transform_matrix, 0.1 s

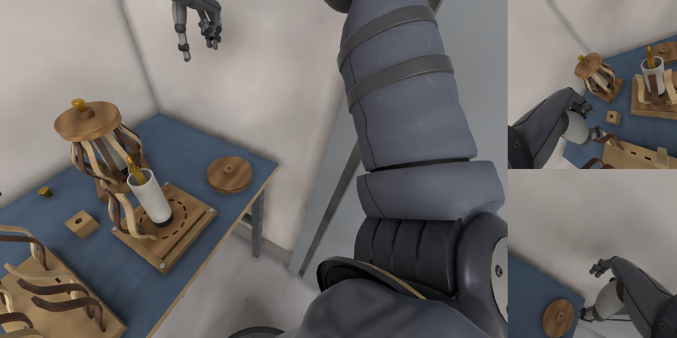R 625 -291 383, 0 0 -100, 34 -94 0, 72, tips 15 3 125, 24 90 126, 7 90 125, -10 40 66, -21 39 59. L 544 170 269, 5 -5 -100, -84 54 -7, 12, tips 15 -28 125, 15 -66 125, 7 -44 74, -10 -40 66, -22 -39 59. Base. Camera 113 -48 570, 53 -42 -73, -62 -79 0
right matrix: 0.940 0.341 0.000 0.625 0.341 -0.940 -0.004 -0.291 -0.001 0.003 -1.000 0.383; gripper: 0.072; thumb: 0.015 0.003 0.125; index: 0.024 0.090 0.126; middle: 0.007 0.090 0.125; ring: -0.010 0.040 0.066; little: -0.021 0.039 0.059
left matrix: -0.541 -0.840 0.050 0.544 -0.841 0.539 -0.046 0.170 0.011 -0.067 -0.998 0.269; gripper: 0.012; thumb: 0.015 -0.028 0.125; index: 0.015 -0.066 0.125; middle: 0.007 -0.044 0.074; ring: -0.010 -0.040 0.066; little: -0.022 -0.039 0.059
base: 0.000 0.000 0.000

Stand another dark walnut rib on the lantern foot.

right matrix: 0.940 0.341 0.000 0.625 0.341 -0.940 -0.004 -0.292 -0.002 0.003 -1.000 0.383; thumb: 0.015 0.004 0.125; little: -0.021 0.038 0.059
left matrix: -0.763 -0.645 0.041 0.547 -0.646 0.761 -0.065 0.191 0.011 -0.076 -0.997 0.268; index: 0.015 -0.065 0.125; middle: 0.007 -0.044 0.075; little: -0.021 -0.039 0.060
